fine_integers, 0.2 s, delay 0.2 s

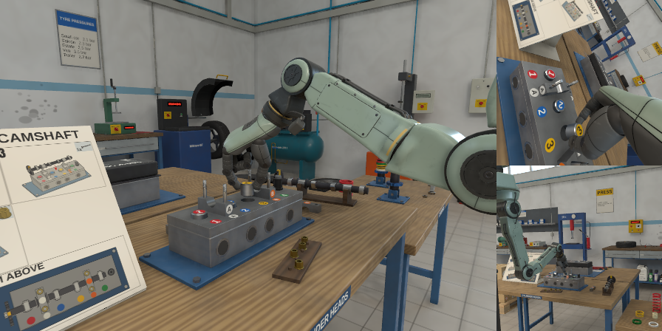R 609 117 976, 26 -22 -94, 66 76 0, 13, tips 19 34 148, 21 78 150, 8 53 77, -14 51 68. Camera 11 483 1138, 84 -52 -17, -53 -85 -1
60895,11651,97605,9830,26294,-1689,1289,1929,3391,14822,2077,7850,14972,833,5331,7651,-1374,5080,6794

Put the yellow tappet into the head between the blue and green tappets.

60823,11639,97286,9838,26334,-1704,0,2148,5169,14322,2342,6055,14459,834,5342,7655,-1372,5083,6786
